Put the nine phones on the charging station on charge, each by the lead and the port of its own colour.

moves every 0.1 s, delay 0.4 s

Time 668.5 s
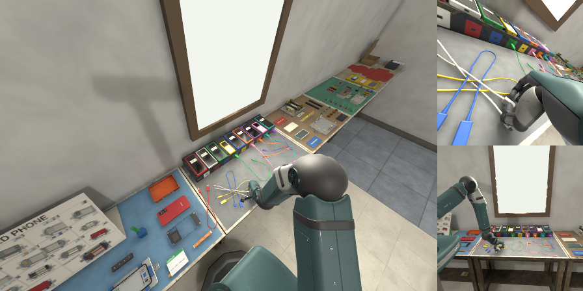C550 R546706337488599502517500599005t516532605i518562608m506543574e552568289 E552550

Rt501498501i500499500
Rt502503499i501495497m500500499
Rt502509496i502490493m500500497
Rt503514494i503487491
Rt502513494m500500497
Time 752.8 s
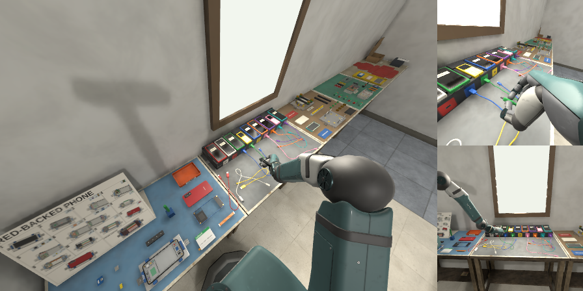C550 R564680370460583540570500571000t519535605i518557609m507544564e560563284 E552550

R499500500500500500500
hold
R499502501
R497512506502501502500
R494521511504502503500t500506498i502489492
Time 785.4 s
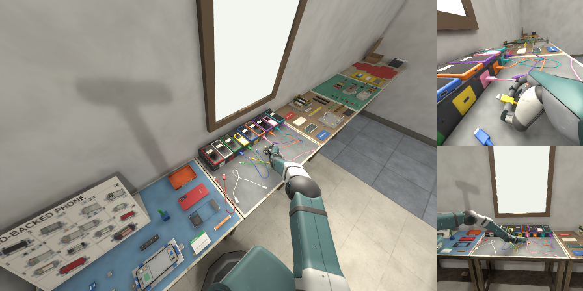C550 R588707417461566564584498554004t517534606i519560608m506545562e571617301 E552550

Rt501511494i502489494
R500499500t502516492i503484491m500500501
R501496500498499499500t502521488i504480487
R501492500496498498500
R501488499496498498500t502519489i504482489
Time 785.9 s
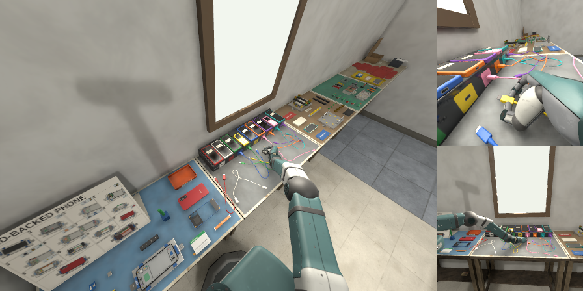C550 R587707417460566564584498554004t518534606i518560608m506545562e571618301 E552550

R497488500497498498500m500500499
R490488503498497498500
R483493506498496498500
R478498507498495498500
R479502506498496499500
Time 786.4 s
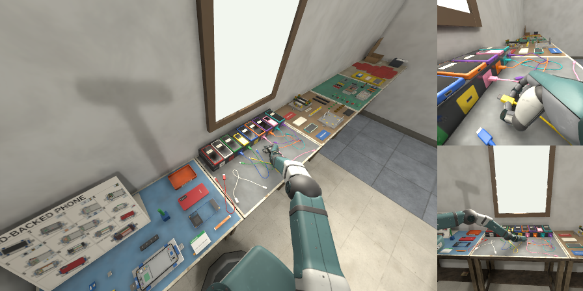C550 R587703417461571559582498557004t518534606i518560608m506545563e570614301 E552550

R488502503
hold
hold
hold
R495500507500496496500
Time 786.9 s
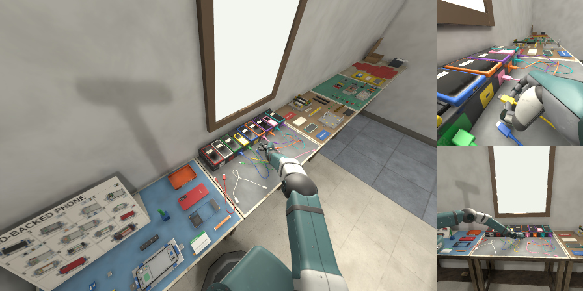C550 R579702420459573554579499562004t518534606i518560608m506545562e567614302 E552550

R491499512500493492500
R491500511500494494500
R494500507
R497499504500499500500
R498499503
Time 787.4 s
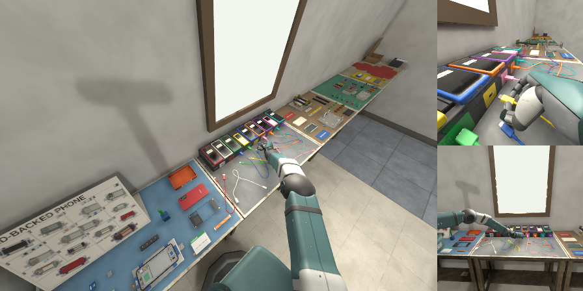C550 R577702422460575552575494565004t518534606i518560608m506545562e566617302 E552550

hold
R499499500
R499497500
R498497500
Rt502520488i504481488
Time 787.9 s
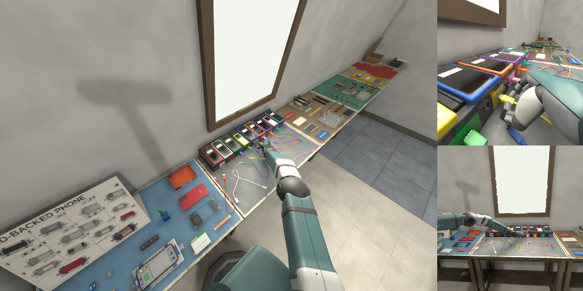C550 R575702425460576551574493567004t518534606i518560608m506545562e565620302 E552550

R499499501t502521487i504480487
R499500502
hold
Ri504480487
R499499502
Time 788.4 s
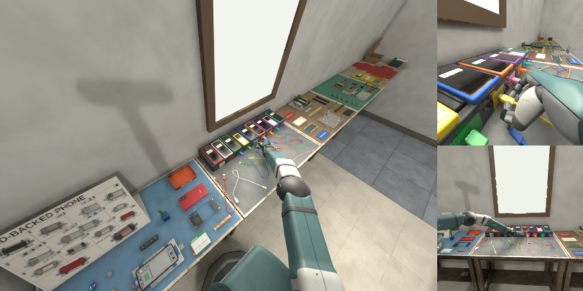C550 R575702424460576551574493567004t518534606i518560608m506545562e565620302 E552550

hold
hold
R500500500
R502500498
R503500496
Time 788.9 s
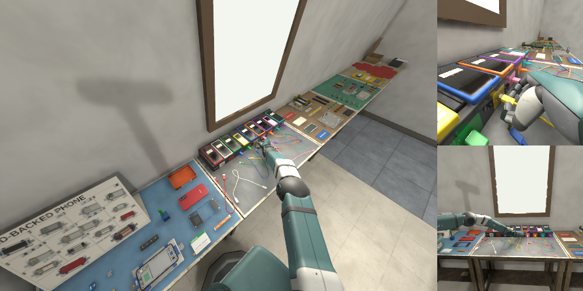C550 R575702425460576551574493567004t518534606i518560608m506545562e565620302 E552550

R504501495
hold
R501499499500500500500
hold
hold
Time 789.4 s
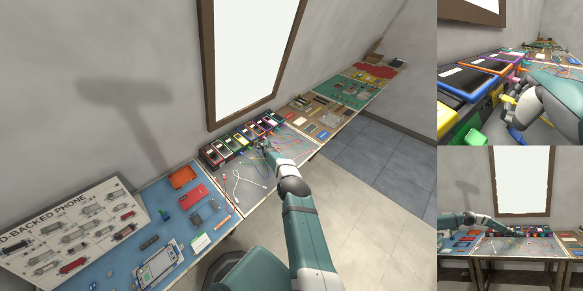C550 R576703423461576551574493567004t518534606i518560608m506545562e565618302 E552550

hold
hold
R500502503498498498500
R500503505497497497500
R499502505
R498500503
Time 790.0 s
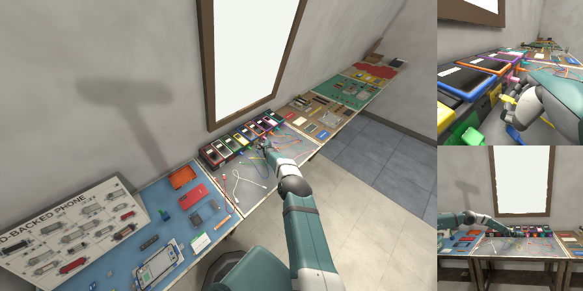C550 R576702423461576551574493567004t518534606i518560608m506545562e565618302 E552550

R498499502
R499499501500499499500
R499498500
R498497500
hold
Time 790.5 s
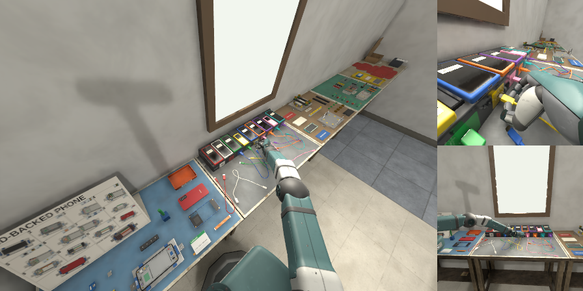C550 R575703425462579548572493569004t518534606i518560608m506545562e565622302 E552550

hold
R499499501501500500500
R499500502
hold
hold
hold
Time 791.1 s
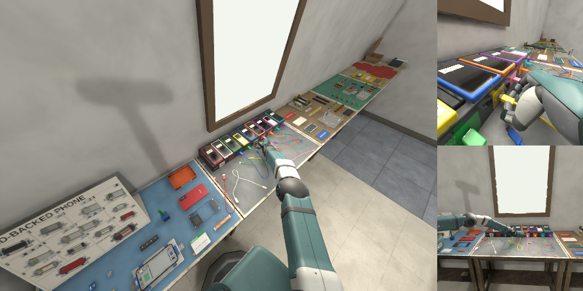C550 R575703425462579548571492570003t518534606i518560608m506545562e565622302 E552550

R498498501t503518490i504483490
R498497501t502515492i503486492
Rt502513493i502488493
R497497502t502511494i502489494
Rt502510495i502490495
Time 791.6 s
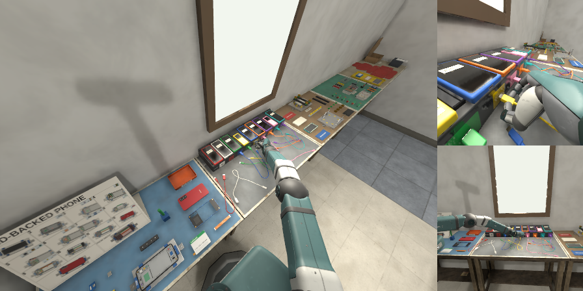C550 R575703425462579548571492569003t518534606i518560608m506545562e564623302 E552550

R498499501t502509496i502491495
R498500501500500500500t502508496
Ri502491496
Rt502508497
Ri501492496
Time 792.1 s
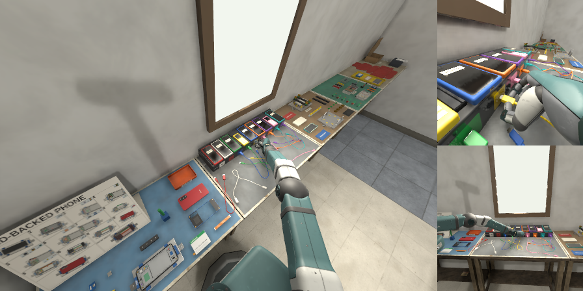C550 R574702426462579548571492570004t518534606i518560608m506545562e564622302 E552550

Rt502507497
Rt502514493i502486492m500500502
Rt504522486i505479486
R498500501t504527482i506475482
R497499502m500500499
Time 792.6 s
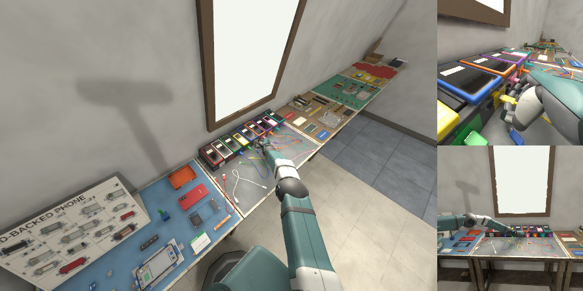C550 R574702426461578549572492569004t518534606i518560608m506545562e564622302 E552550

R496499503
R495499504500499500500
R495499504i506474481
R494499505
R493499505
R493498505500499499500
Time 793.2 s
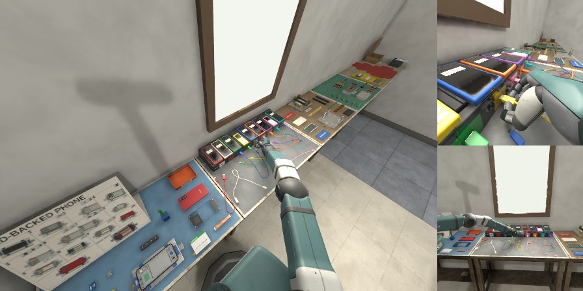C550 R574702426461578548572492569003t518535606i518560608m506545563e564623302 E552550

R495499504500499499500
R495498503
hold
hold
R499500500500500500500
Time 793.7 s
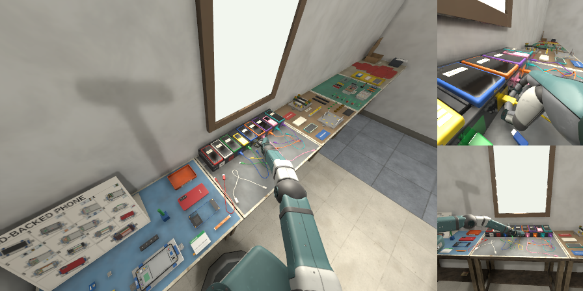C550 R573702427461579548571492570003t517535606i518560608m506545563e563625302 E552550

hold
hold
R498500501
R500500500500500500500
hold
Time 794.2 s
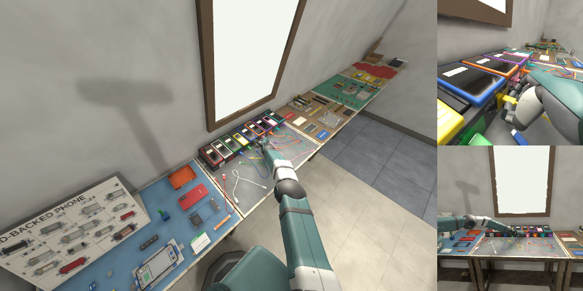C550 R574702427461578548571492570003t517535606i518560609m506545563e564624302 E552550

hold
hold
Rt504520488i504481487
Rt501506497i501494497
Rt500499500i500501500
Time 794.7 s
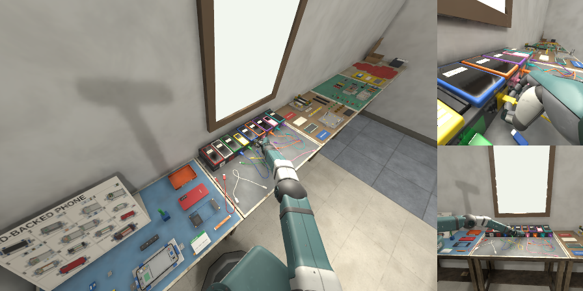C550 R574702427461578548571492570003t518535607i518560609m506545563e564624302 E552550

Rt499496500i499503500
Rt499495500i499506500m500500501
Rt499492500i499508499m500499505
Rt500494500i500505499m500498507
Rt500497500m500498508
R500499499m500500506
R501496496499501501500m500501504
R504491492497502502500t501501500i500499500m500501503
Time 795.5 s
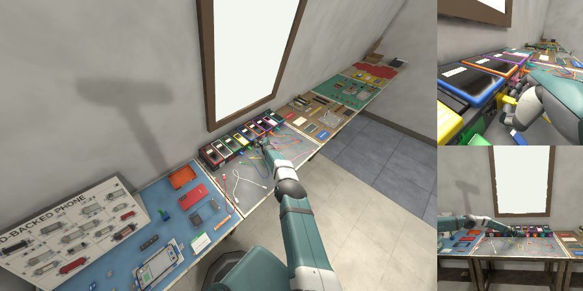C550 R574702427461578548571492570015t517526607i517568608m506544567e564625302 E552550

R510487488496503503500t501507498i501494498m500501500
R514484484497504502500t500502499i500498499m500500501
R518478481497503500500t501509497i501492497m500500498
R521472479497502498500t500498501i500500501m500500501
R524471477495501497500t501505498i501494498m500500499
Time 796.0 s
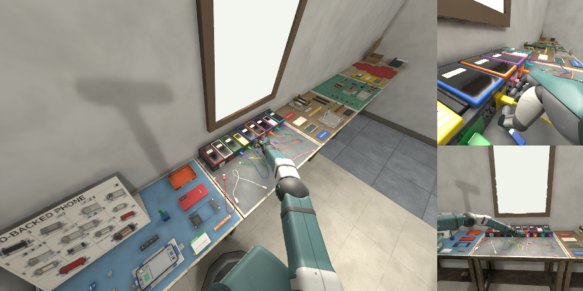C550 R576699424460579547573496568013t517527606i518566607m506544574e565617302 E552550

R527473475494499495500t500496502i499504502m500500501
R530477472491497492500m500500501
R532481469489495491500
R533483468488493490500
R534484468489491489500
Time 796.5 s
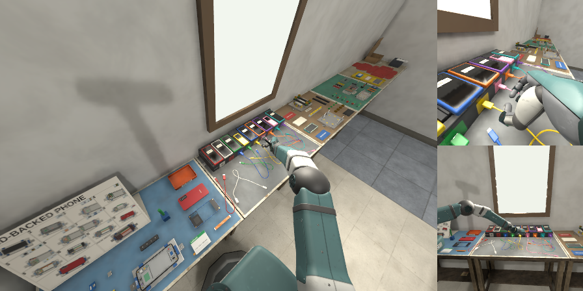C550 R585688414464582544575498566005t518532605i519561606m506544573e570594298 E552550

R534485469489491489500
R530487472490491490500
R518492483494494494500
hold
hold
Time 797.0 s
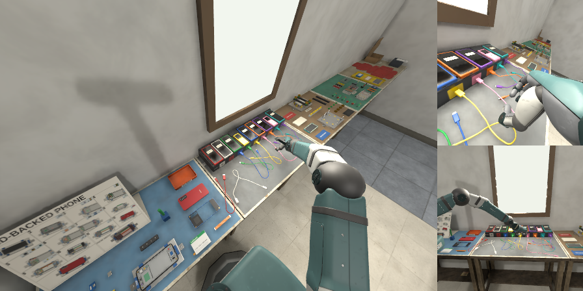C550 R604678395477595522566498575011t518528607i517566608m506544574e576580291 E552550

hold
R501500500500500500500
hold
R488504500500499501500
R469510501501498502500
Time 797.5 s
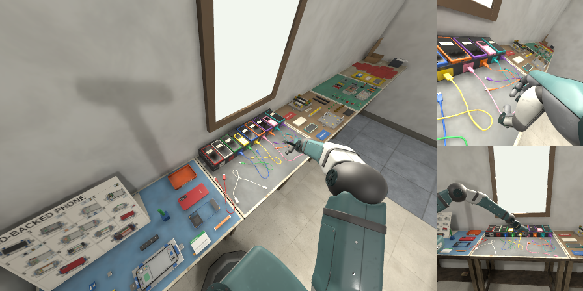C550 R609676390481597516562499579011t518528607i517566608m506544574e578577288 E552550

R455514502502497502500
R451515502502496503500
R451515502502496503500
R451515502502496503500
R451516503502496503500
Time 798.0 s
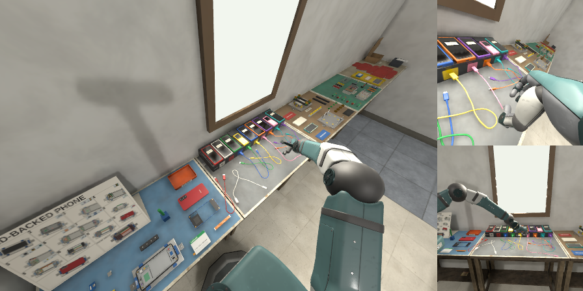C550 R598680391479596517560499580011t518528607i517566608m506544574e574577290 E552550

R451516503502496503500
R462512502501497503500
R480505501
hold
hold
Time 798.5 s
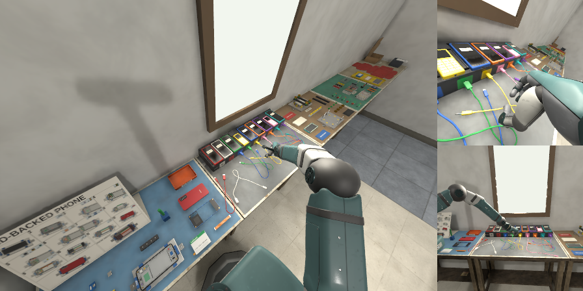C550 R576687393474595518555499584011t518528607i517566608m506544574e564579293 E552550

R498501500
R492511503500498499500
R486521507500497499500
R483528509500496499500
R485527508500497499500
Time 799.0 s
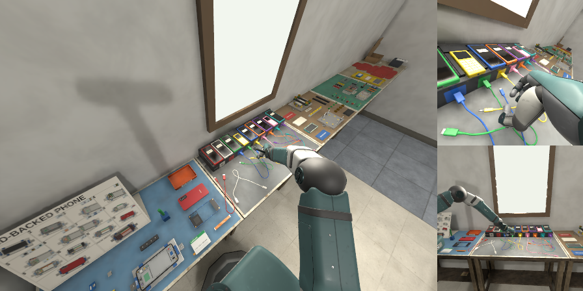C550 R568689393471594518553500585011t518528607i517566608m506544574e562580294 E552550

R490523505500498500500
R495518502501499500500
R499515500
R500513500
R500511500
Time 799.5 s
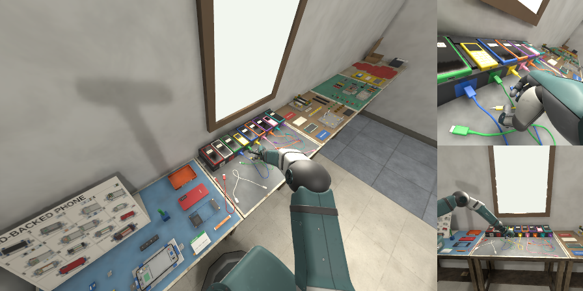C550 R561701397472595516548499588011t518528607i517566608m506544574e559591299 E552550

R500507500
R500504499
hold
R501502499t499500500
hold
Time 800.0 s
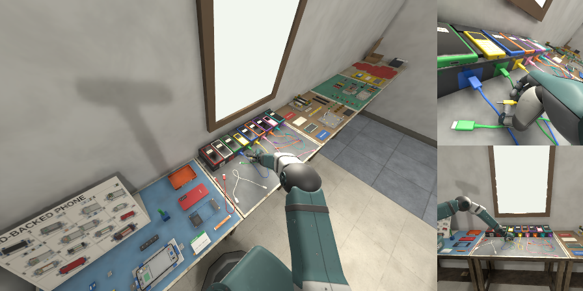C550 R561707397472594517548499588011t518528607i517566608m506544574e559596300 E552550

R501502500t499505500i501495500
R501504500
R501507499i500495500
R501509500i500495500
Rt499503500i500495500
Ri501495500
R501510500t499499500i501495500
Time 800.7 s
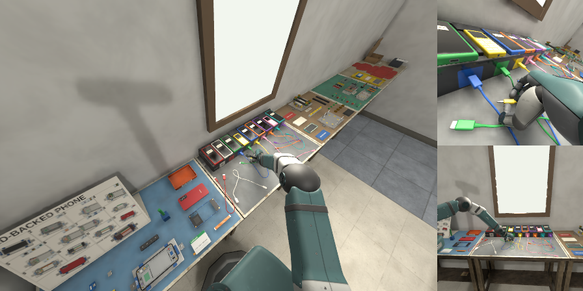C550 R561708397472594517548499588007t518530607i518562608m506544574e559596301 E552550

R500511500i501495500
Ri500495500
R499511499i500496500
R499512498i499500500
Rt499503500i500498499m500500499
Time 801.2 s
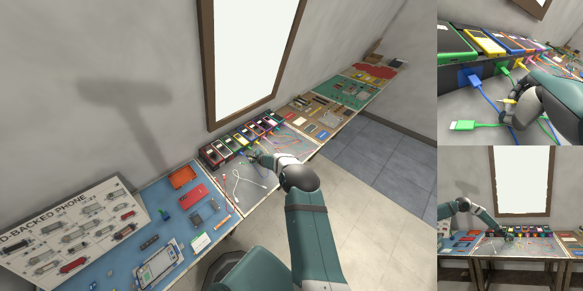C550 R561708398472594517548498588004t519530606i519555608m506544574e559597301 E552550

Rt499505499i501496498m500500497
R500513499t499505499
R500512500499500500500t499504499i501495498m500500497
R500512500m500500497
Rt499503500m500500497
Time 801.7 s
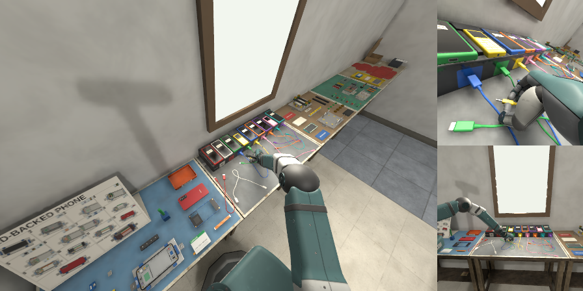C550 R560708398472594517548498588002t519532605i519553607m506544573e559597302 E552550

hold
Rm500500497
R501512500
Rt499507497i502490496m500500497
Rt500512494i503486493m500500497
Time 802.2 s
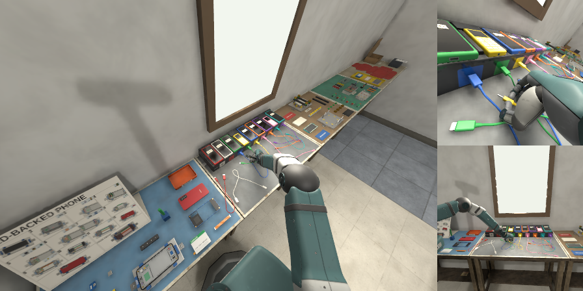C550 R561708398472594517548498588000t520534605i519553606m506544569e559597302 E552550

R500513499t500513494
R500513499i503486492m500501498
hold
hold
R500503500
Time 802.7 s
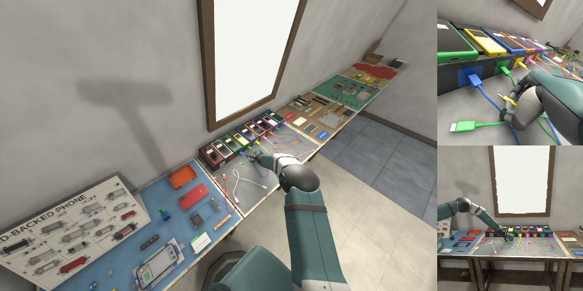C550 R561708398472594517548498588000t520535605i519553606m507544565e559597302 E552550

R501502498
R502498496498499499500
R503493494498497497500t500514492i503485491
R504486492497493494500t500513493i503486492m500500499
R506482489495489491500t499509496i502490495
R507482488495486489500t499507497i502492496
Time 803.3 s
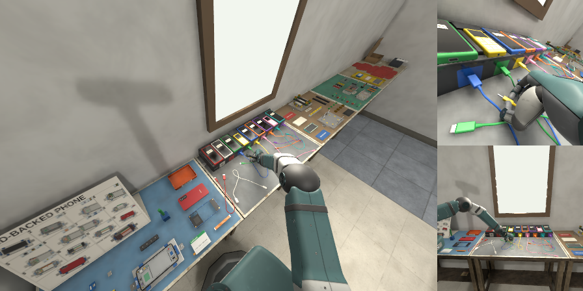C550 R561708396472595515547500588000t520535606i519553607m507545563e560596300 E552550

R507483488496486488500
R507484489496485489500i500491495
R506486488496485489500i496492495
R506490488497485489500
R507494488499486489500
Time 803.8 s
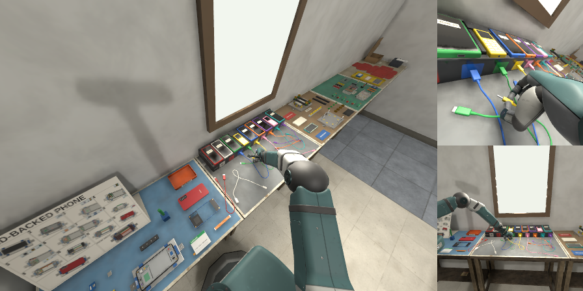C550 R564701391484599506532500595000t518534607i523553609m507545562e560586297 E552550

R508498487500486489500
R507501487500485488500
R507503487501485488500
R508505486502486488500
R508507485502487488500
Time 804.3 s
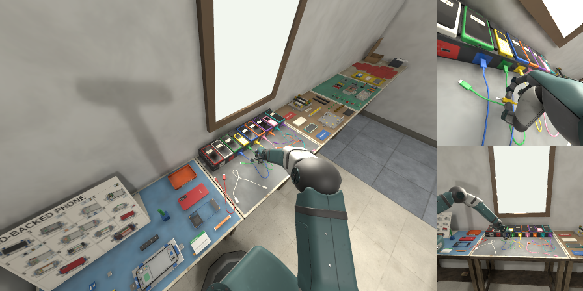C550 R569695384506600500504500600000t517534607i524552608m507545562e561579294 E552550

R508508485503487488500
R507510488504487487500
R506514490504488488500
R503521494504489489500
R501525498504491491500
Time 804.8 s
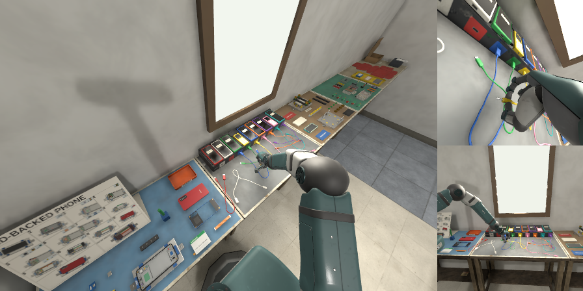C550 R573698378526596506480499598000t517534607i524552608m507545562e562577293 E552550

R500520501503494494500
R500513500
R501510499t503509495i497492496
Rt503510495i498491495
Rt503511494i498490495
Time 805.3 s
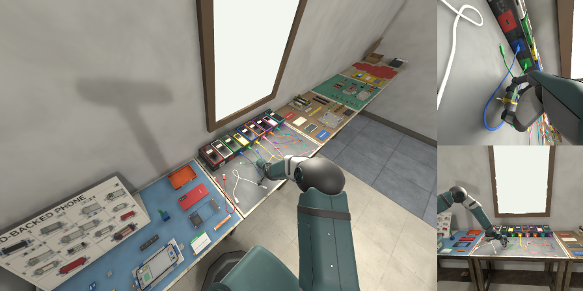C550 R575706375541589520461497592000t516535606i524551607m507545562e562583295 E552550

Rt504513494i500488494
Rt505514493i502487493
Rt505515492i502486492
hold
hold
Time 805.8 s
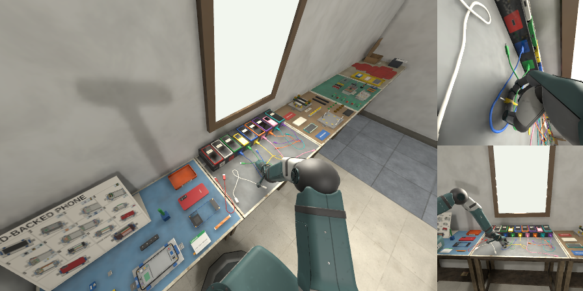C550 R575707376542588521460497592000t514535606i520551606m507545562e562583297 E552550

R500501501
hold
R501502501500500500500
hold
hold
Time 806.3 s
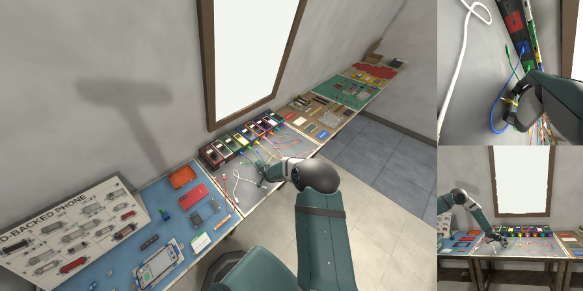C550 R574707375542588521460497592000t514535606i520551607m507545562e562583296 E552550

R500500500
hold
R501501500500500500500
R501501500
R500500500
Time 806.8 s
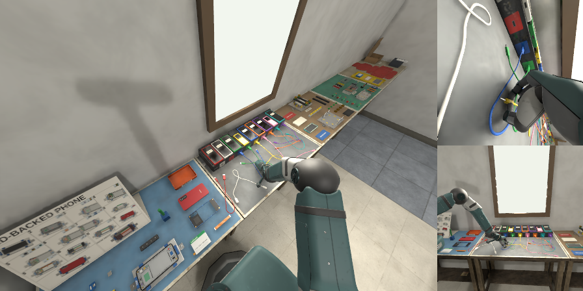C550 R574707375542588521460497591000t514535606i520551607m507545562e561583296 E552550

hold
hold
hold
hold
Rt503508496i501491495
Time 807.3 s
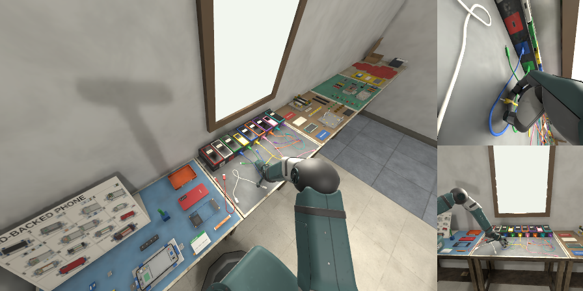C550 R574707375542588521460497591000t514535606i520551607m507545562e561583296 E552550

Rt500501500i500499500
Rt500498500i500502500
Rt500496500i499504500
Rt501491499i499512499m500499502
Rt503491500i498513500m500499507
Rt504496500i498512500m500499509
Rt503503500i498503500m500499507
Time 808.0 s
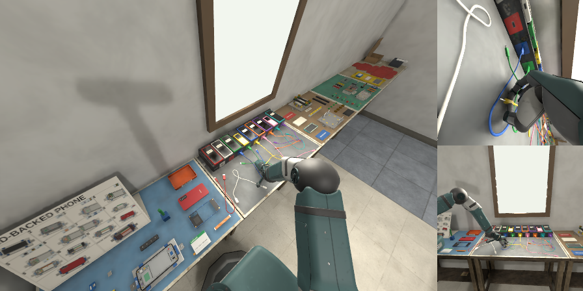C550 R574707375542588521460497591002t513533606i520553608m507545562e561583296 E552550

Ri500499500m500500505
Rt501503500i500497500
Rm500500502
hold
R502501500
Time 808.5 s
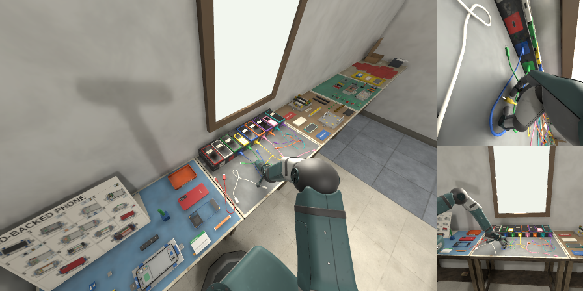C550 R574707375542588521460497591012t517528606i517566607m507543571e561583296 E552550

R504503499
R505503499500501500500
R504500499
R502495500t500502500i500496499m500500499
R500488500t500506498i501493497m500500497
R500483501499502502500t500499500i500501500m500500501
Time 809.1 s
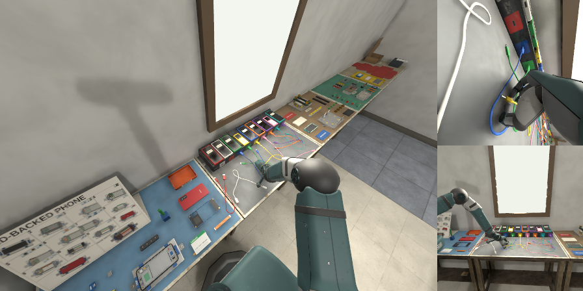C550 R575707375542588521460497592008t517531605i518564607m507543574e562583296 E552550

R502481504497507507500
R504482506495511511500i499504502
R505483507495513512500
R505485506496514512500
R504486507497515512500
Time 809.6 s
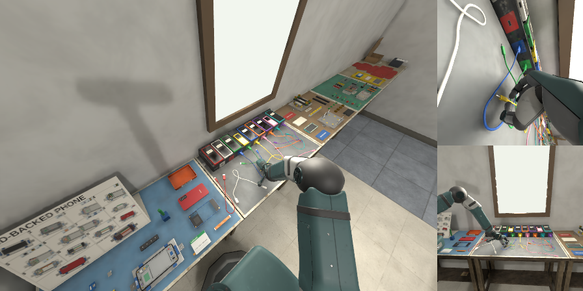C550 R576701376539590517465497593007t517531605i518563607m507543574e562579294 E552550

R504489508497515512500t500498500i500502500
R503492509498515512500
R503494510499515512500
R502495511499515511500
R502497512500515511500
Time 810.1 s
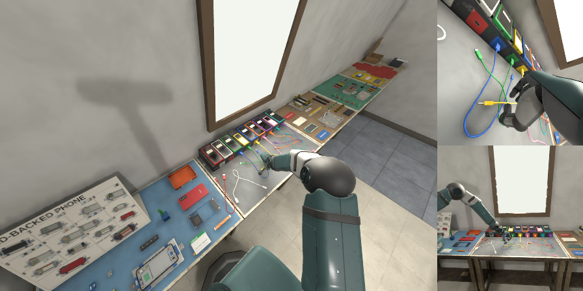C550 R577694379520598503490499599010t517529606i518564608m507543574e564576292 E552550

R502499513501515511500
R501500512502515511500
R501499512503515511500
R501498513504515511500
R502499513505515511500
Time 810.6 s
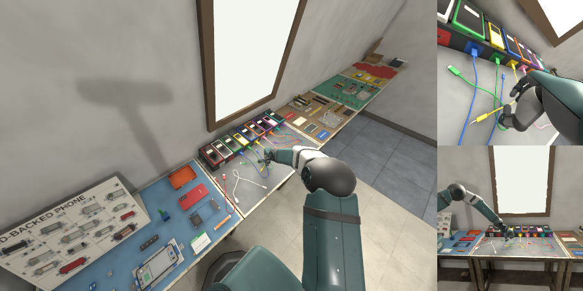C550 R577692384502600499515500599012t517528606i518566608m507543574e565578293 E552550

R502500513506515511500
R501500513506515511500
R501499514506514511500
R501500515507514511500
R502499515509513511500
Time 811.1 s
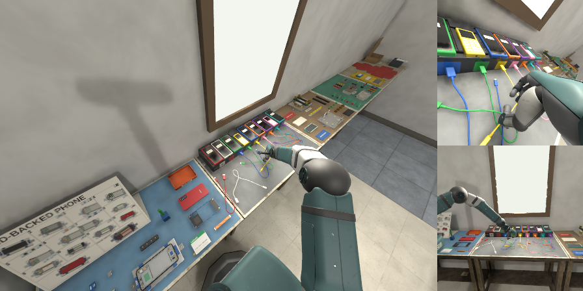C550 R577692391483598508541500591012t517528606i518566608m507543574e566582295 E552550

R501499515510513510500
R501500516510512510500
R501500517510512511500
R501500517511511511500
R501499518513510510500
